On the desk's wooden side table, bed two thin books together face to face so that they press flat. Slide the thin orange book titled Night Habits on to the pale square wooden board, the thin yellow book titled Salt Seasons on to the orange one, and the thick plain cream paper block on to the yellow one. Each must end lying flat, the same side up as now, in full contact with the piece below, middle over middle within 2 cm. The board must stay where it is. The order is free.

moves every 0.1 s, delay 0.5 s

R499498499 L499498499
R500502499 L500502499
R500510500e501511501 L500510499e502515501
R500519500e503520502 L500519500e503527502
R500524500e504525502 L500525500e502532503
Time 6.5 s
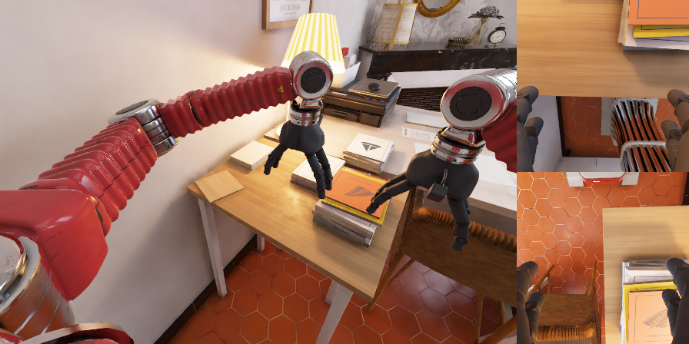C536 R578587327500600500420500560126t518426647i518574647m482574647r482426647e607560258 L525588360500600500580500440126t518574647i518426647m482426647r482574647e447552352

R500521500e505522502 L500521500500500500500e502528503
R499517498e505521503 L499517498e502527503
R499509498e504514503 L499508499e502519503
R499501499 Le501509501
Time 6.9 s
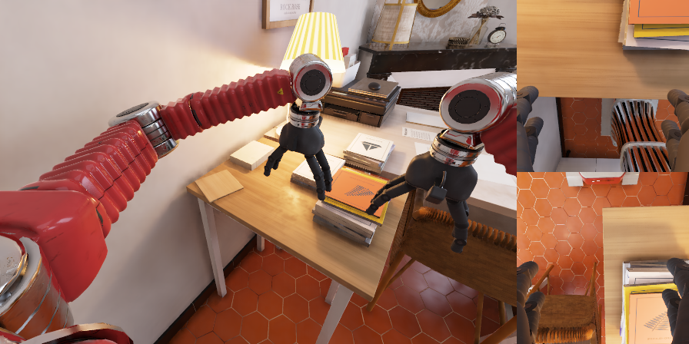C536 R577589326500600500420500560126t518426647i518574647m482574647r482426647e608561257 L525589360500600500580500440126t518574647i518426647m482426647r482574647e447554352

hold
L499498498
hold
hold
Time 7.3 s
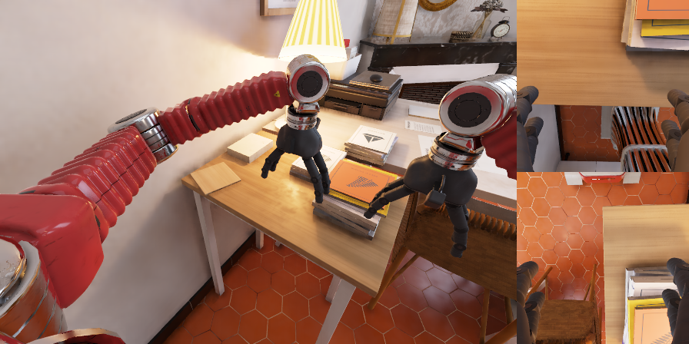C536 R576587324500600500420500560126t518426647i518574647m482574647r482426647e608560256 L523588357500600499580500440126t518574647i518426647m482426647r482574647e446555351

Lt500501500i500499500m500499500r500501500
Lt500508496i500492496m500492496r500508496
Lt500517489i500482490m500482490r500518490
Lt500524484i500476485m500476485r500524485
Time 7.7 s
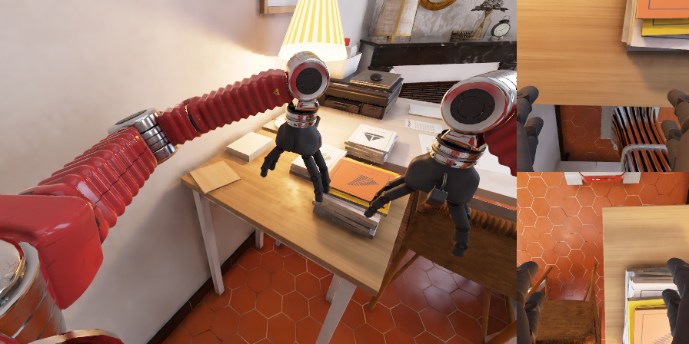C536 R576587324500600500420500560126t518426647i518574647m482574647r482426647e608560256 L523587357500600500580500440126t518574647i518426647m482426647r482574647e446556351

Lt500519484i500479485m500479485r500521485
Lt500511490
hold
Lt500501499
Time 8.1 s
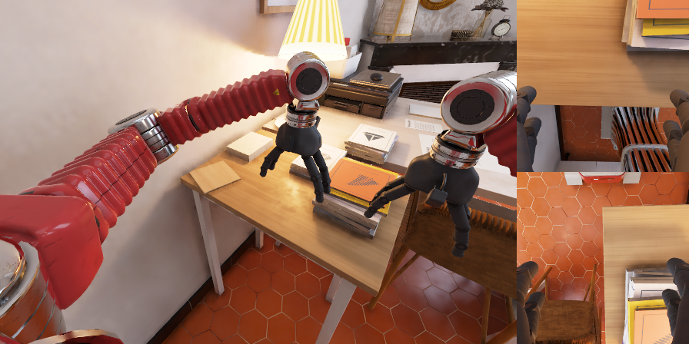C536 R576587324500600500420500560126t518426647i518574647m482574647r482426647e608560256 L523587357500600500580500440126t518582642i518419643m482419643r482581643e446556351

hold
R503498497 L503499500500503500500t500497502i500504502m500504502r500496502
R511498491e512494490 L511499503500510500500t500493506i500506504m500506504r500494504e508492502
R518499486e521488482 L518500505501516500500t500490508i500506503m500506503r500494503e513486502
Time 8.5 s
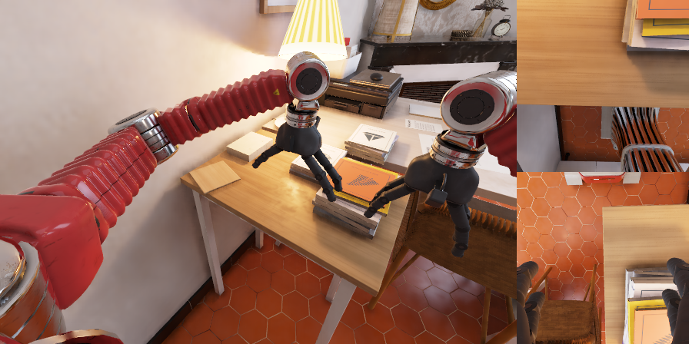C536 R576587324500600500420500560126t518426647i518574647m482574647r482426647e608560256 L523587357500600500580500440126t518601627i518399629m482399629r482601629e446556351

R523498482e526483477 L521499506501519500500t500496504i500506503m500506503r500494503e515484502
R521498483e523483477 L520500506500519499500t500496503i500505503m500505503r500495503e516485502
R517498486e519484481 L519500507500518499500t500495503i500506504m500506504r500494504e515485500
R512498490e513487486 L520499506500519500500t500498501i500501501m500501501r500499501e517487499
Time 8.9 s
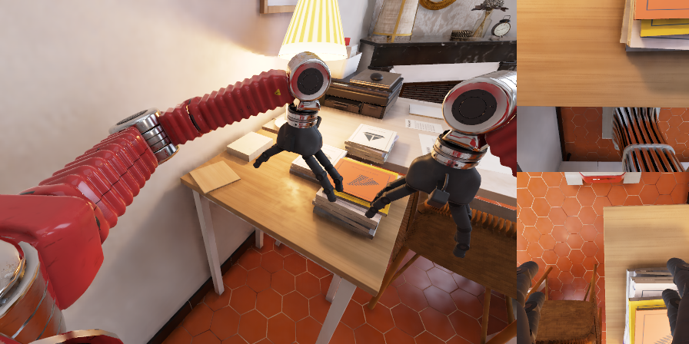C536 R577587323500600500420500560126t518426647i518574647m482574647r482426647e610559254 L525588358500600499576500436126t518598629i518403632m482403632r482597632e448555351

R506499494 L520499506501519500500
L520500506501519499500t500501500
L519501507500518499500
L520500507500518500500
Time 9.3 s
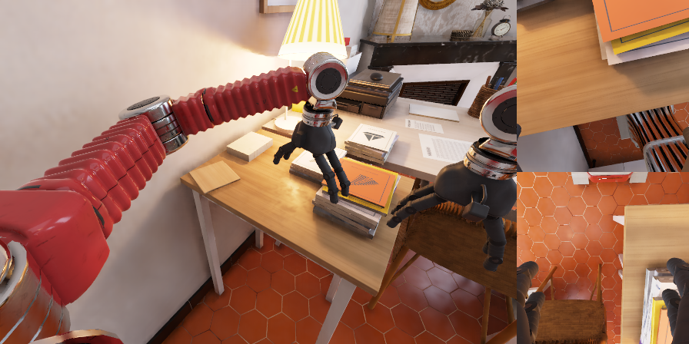C536 R586587316500600500420500560126t518426647i518574647m482574647r482426647e619552245 L534588361500600500556500417126t518591635i518409636m482409636r482591636e454548352

L520499506501518500500
L520499506501519500500
L520500506500518499500
L520500506500518499500
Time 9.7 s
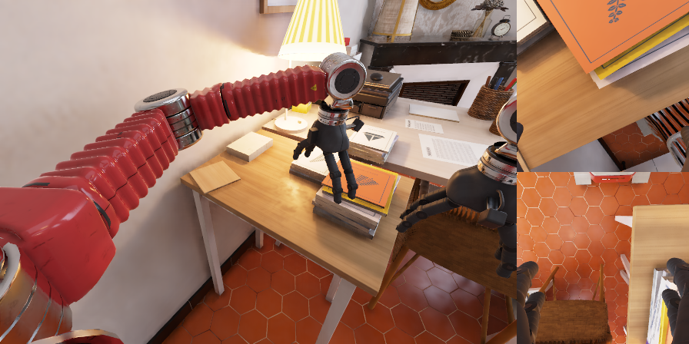C536 R588587315500600500420500560126t518426647i518574647m482574647r482426647e621551243 L542589364500600500531500405126t518591636i518409636m482409636r482591636e463546351

L520500506501519500500
L520500506501519500500
L519500506500518500500
L519500506500518499500
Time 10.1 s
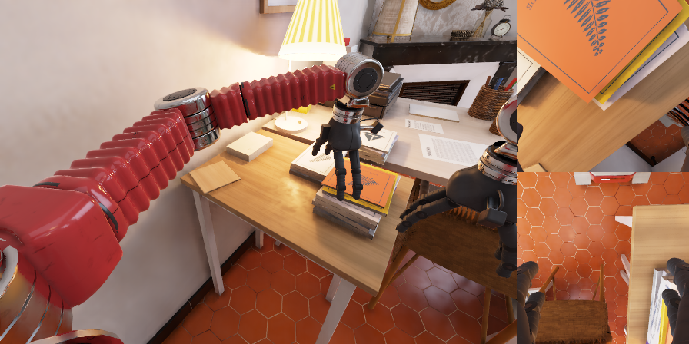C536 R588587315500600500420500560126t518426647i518574647m482574647r482426647e621551244 L551589367500600500505500400126t518591636i518409636m482409636r482591636e472545350

L520500506501518499500
L520502506501518500500
L519503506501519500500
L517507505501517500500
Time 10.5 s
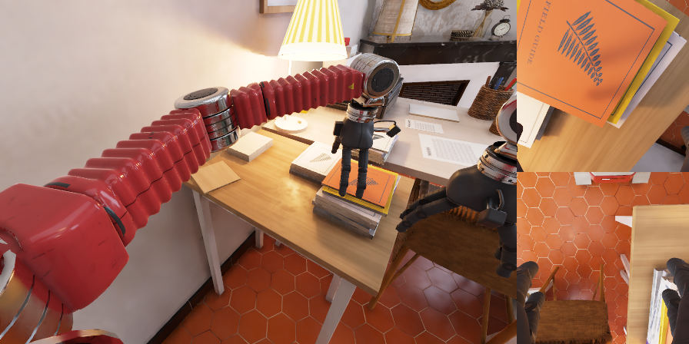C536 R588587315500600500420500560126t518426647i518574647m482574647r482426647e621551244 L559590370499600500478499402126t518591636i518409636m482409636r482591636e482544347

L513511504501511499500
L508511502500506499500
L503506501
hold
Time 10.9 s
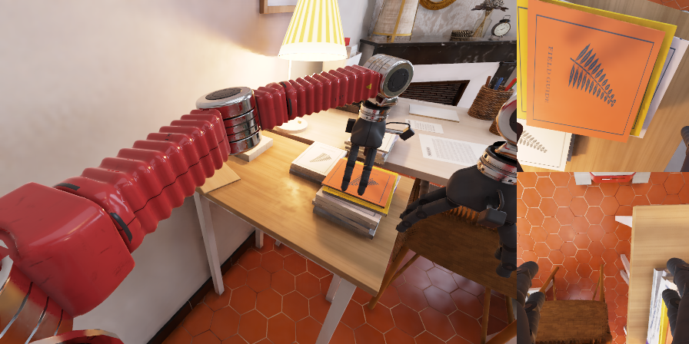C536 R588587315500600500420500560126t518426647i518574647m482574647r482426647e621551244 L568592373500600500453500412126t518591636i518409636m482409636r482591636e492543342

hold
hold
hold
R500498499 L499497499
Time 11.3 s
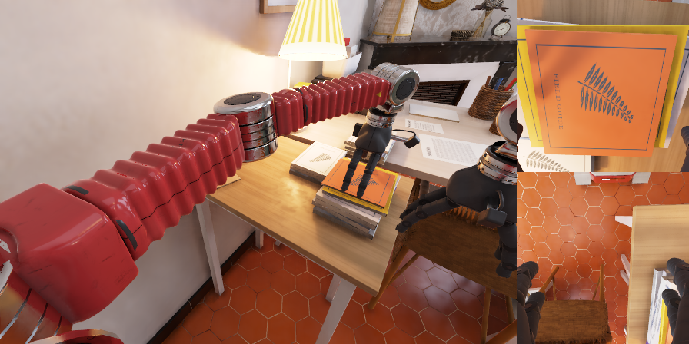C536 R588587315500600500420500560126t518426647i518574647m482574647r482426647e621551244 L572596374500600500443500418126t518591636i518409636m482409636r482591636e497544340

R499497499 L499496499
hold
hold
hold
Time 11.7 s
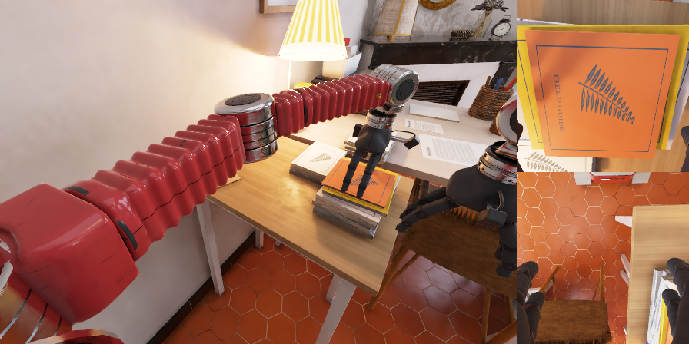C536 R588587315500600500420500560126t518426647i518574647m482574647r482426647e621551244 L572596374500600500443500418126t518591636i518409636m482409636r482591636e497544340

L500500499
L500502499
L500503500
L500504500
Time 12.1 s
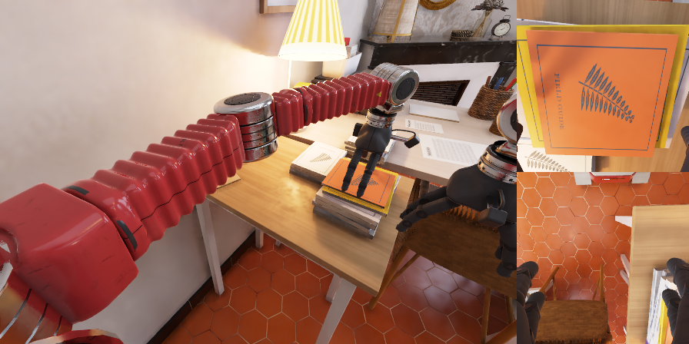C536 R588587315500600500420500560126t518426647i518574647m482574647r482426647e621551244 L572595374500600500443500418126t518591636i518409636m482409636r482591636e497544340

L499504500
L499504500
L500503501
L500504500
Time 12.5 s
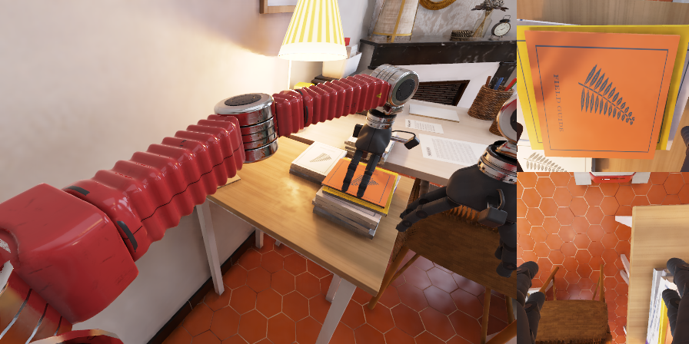C536 R587587315500600500420500560126t518426647i518574647m482574647r482426647e621551244 L572597374501600500443500418126t518591636i518409636m482409636r482591636e497544340

R500498499 L500504499
L499504499
L499503499
L499503499
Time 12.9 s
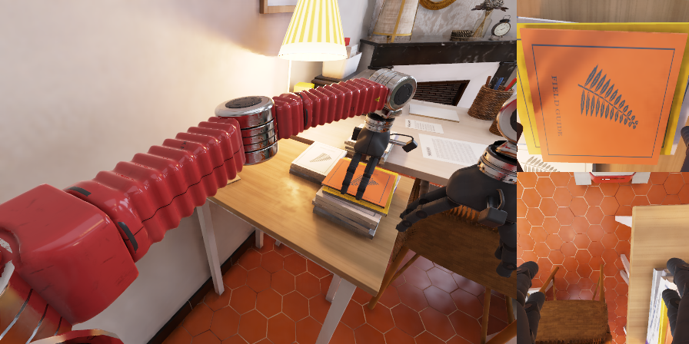C536 R587587315500600500420500560126t518426647i518574647m482574647r482426647e621551244 L572599375501600500443500418126t518591636i518409636m482409636r482591636e498545340

L500503500
L500504500
L499503499
L499498499
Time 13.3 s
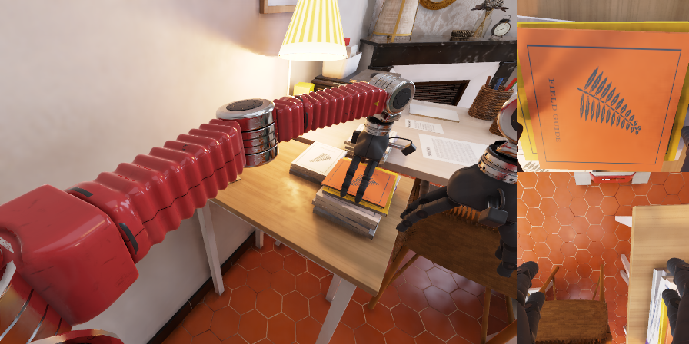C536 R588587315500600500420500560126t518426647i518574647m482574647r482426647e621551244 L572601375500600500443500418126t518591636i518409636m482409636r482591636e497547340

hold
Lr500499501
hold
Lt500499500
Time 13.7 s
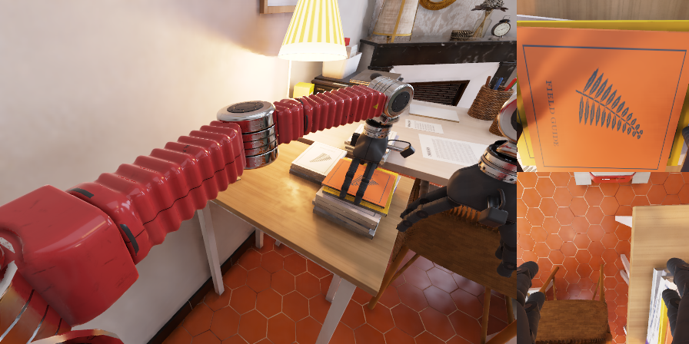C536 R588587315500600500420500560126t518426647i518574647m482574647r482426647e621551244 L572602375501600500443500418126t518591635i518409636m482409636r482592635e498547340

L500499500
Lt500496503i500503502m500503502r500496503
L500498500t500493505i500506504m500506504r500493505
L499497499t500490507i500510507m500510507r500489507
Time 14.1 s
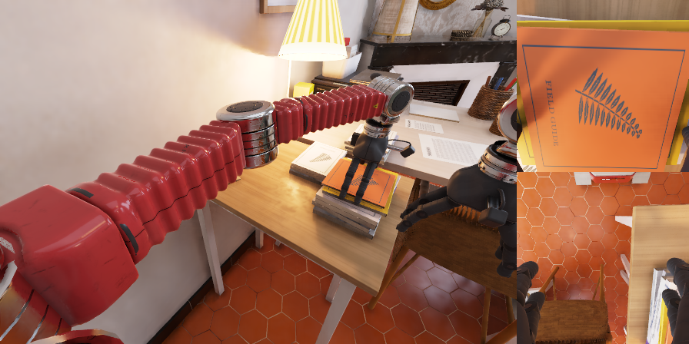C536 R588587315500600500420500560126t518426647i518574647m482574647r482426647e621551244 L572602375500600500443500418126t518591636i518409635m482409635r482591636e498547340

Lt500488508i500512508m500512508r500487508
L500499500t500488507i500512507m500512507r500486508
L500500500t500491505i500508505m500508505r500491505
L500501500t500497501i500506503m500506503r500493503
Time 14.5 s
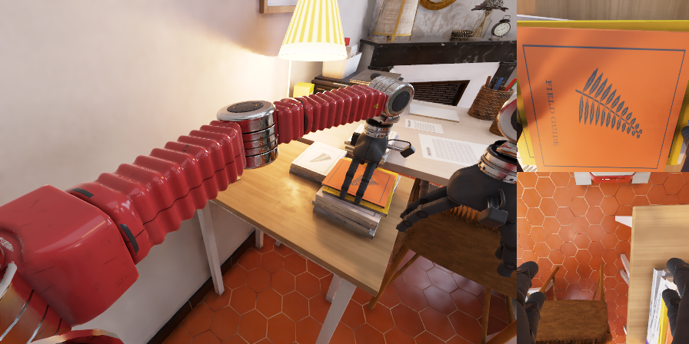C536 R588587315500600500420500560126t518426647i518574647m482574647r482426647e621551244 L572602375500600500443500418126t518589637i518411637m482411637r482590637e498547340

Lt500494502i500511504m500511504r500488504
Lt500493503i500513505m500513505r500487505
Lt500492503
Lm500511504r500487505
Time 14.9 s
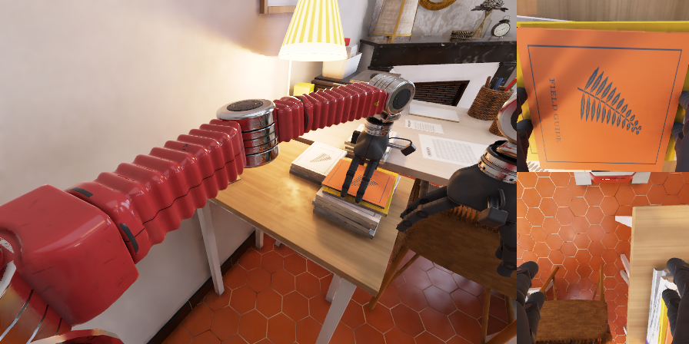C536 R588587315500600500420500560126t518426647i518574647m482574647r482426647e621551244 L572601375500600500443500418126t518582643i518418642m482418642r482582642e498546340

Li500511504
L499499500
L499496500
L497490500
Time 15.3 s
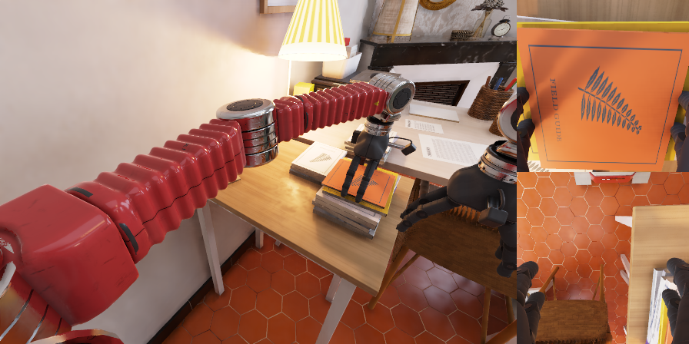C536 R588587315500600500420500560126t518426647i518574647m482574647r482426647e621551244 L572600375501600500443500418126t518582642i518419643m482419643r482582642e498546340

L492484502500499500500
L479483505500495500500
L467486509500489500500
L460492512500485500500
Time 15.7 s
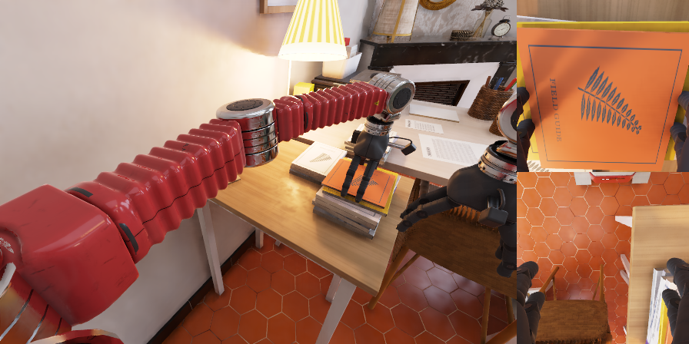C536 R588587315500600500420500560126t518426647i518574647m482574647r482426647e621551244 L572600375500600500443500418126t518581642i518420643m482419643r482581642e498546340

L457495514500482500500
L455498513500481500500
L455498513500481500500
L456498513499482500500
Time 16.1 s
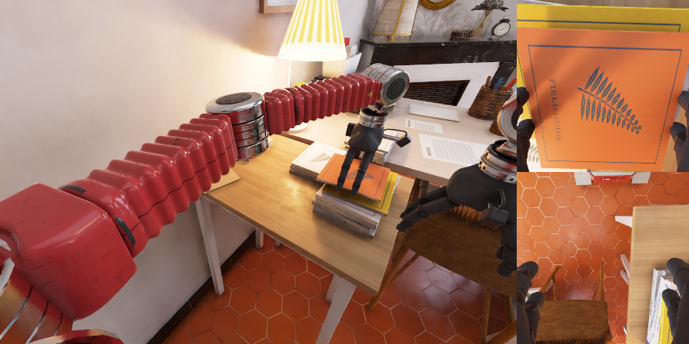C536 R588587315500600500420500560126t518426647i518574647m482574647r482426647e621551244 L564595377500600500449500414126t518581642i518419643m482419643r482581642e489544344

L457498513499482500500
L455498514500481500500
L455498513500481500500
L456498513500481500500
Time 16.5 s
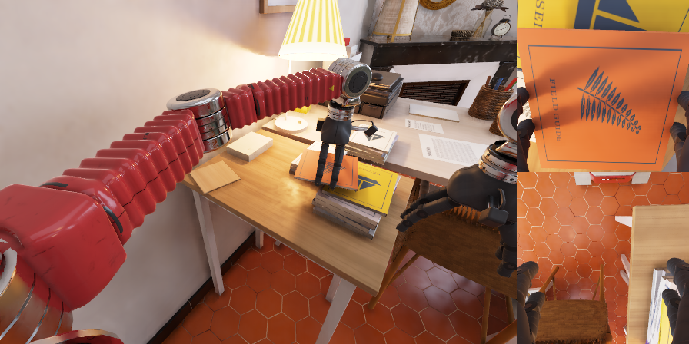C536 R588587315500600500420500560126t518426647i518574647m482574647r482426647e621551244 L546594383500600501474501403126t518581642i518419643m482419643r482581642e471546350

L457499513499482500500
L455499514499481500500
L455498513500481501500
L456498513500481501500
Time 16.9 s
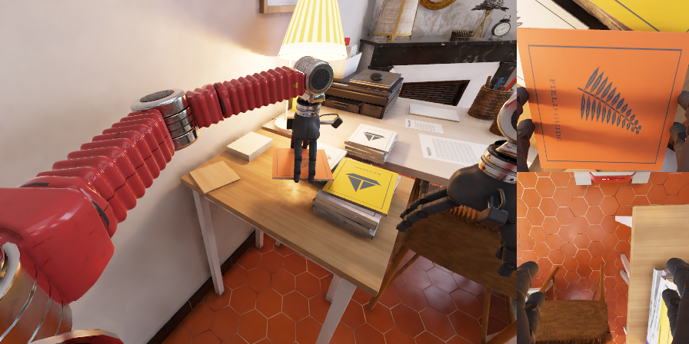C536 R588587315500600500420500560126t518426647i518574647m482574647r482426647e621551244 L528594389501600501501501400126t518581642i518419643m482419643r482581642e455546352

L457498513500482500500
L455501514500481500500
L457504512500482500500
L459511511500482500500
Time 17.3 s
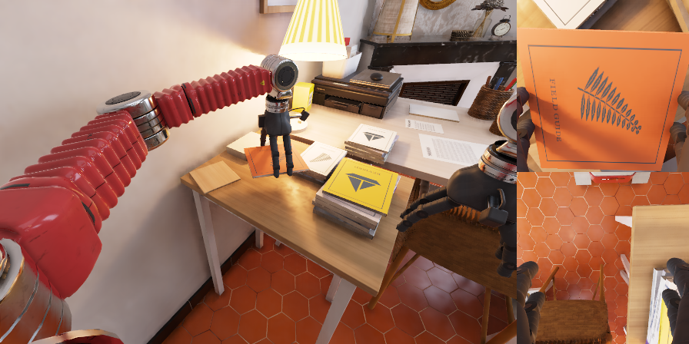C536 R588587315500600500420500560126t518426647i518574647m482574647r482426647e621551244 L509594395500600500528500404126t518581642i518419643m482419643r482581642e440547351

L461518511500481500500
L464525510500481500500
L468529508500483500500
L474529506500490500500
